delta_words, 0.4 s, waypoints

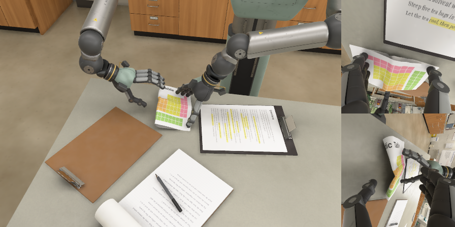R -70 703 765, 81 58 0, 58 -81 10, 99, tips 0 -59 145, 23 58 147, 0 58 147, -23 58 147. L 58 758 748, -47 88 4, 11 10 -99, 126, tips 0 76 144, 23 -74 147, 0 -74 147, -23 -74 147. Camera 781, 0 73 69, 100 0 0

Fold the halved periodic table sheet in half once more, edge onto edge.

R right 4 up 2 tipnear 6 ccw 11 tipleft 7 open 28t500481499i500519499m500519498r500519498 L down 3 away 1 tipaway 2 close 9t500495503i500499500r500500500
